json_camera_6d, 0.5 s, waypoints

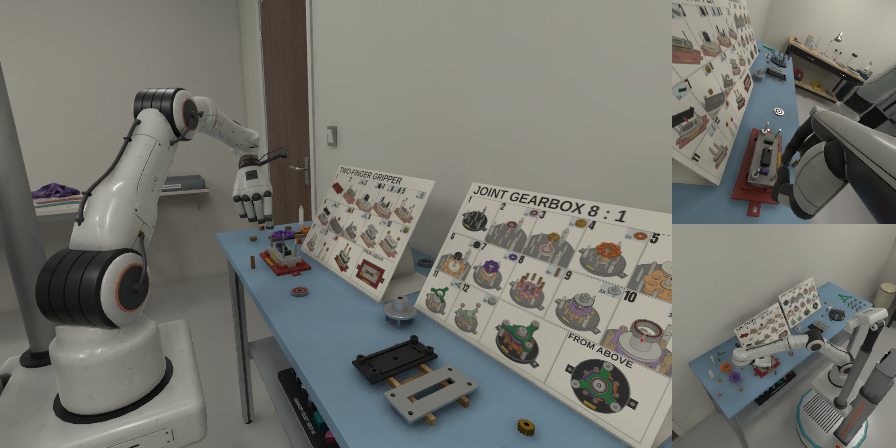R -196 15 1071, 17 95 27, 18 24 -95, 0, tips 25 51 154, 26 80 157, 9 64 89, -14 60 80, -31 59 73. Base. Camera 387, -1 -96 -26
{"arm": {"position": [-0.196, 0.015, 1.071], "rotation": [0.968, -0.212, 0.131, 0.181, 0.236, -0.955], "gripper": 0.000, "thumb": [0.025, 0.051, 0.154], "index": [0.026, 0.080, 0.157], "middle": [0.009, 0.064, 0.089], "ring": [-0.014, 0.060, 0.080], "little": [-0.031, 0.059, 0.073]}, "base": [0.000, 0.000, 0.000]}

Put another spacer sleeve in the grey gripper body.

{"arm": {"position": [-0.196, 0.020, 1.076], "rotation": [0.968, -0.212, 0.131, 0.181, 0.236, -0.955], "gripper": 0.000, "thumb": [0.026, 0.057, 0.151], "index": [0.027, 0.074, 0.154], "middle": [0.009, 0.064, 0.089], "ring": [-0.015, 0.060, 0.079], "little": [-0.030, 0.059, 0.073]}, "base": [0.000, 0.000, 0.000]}
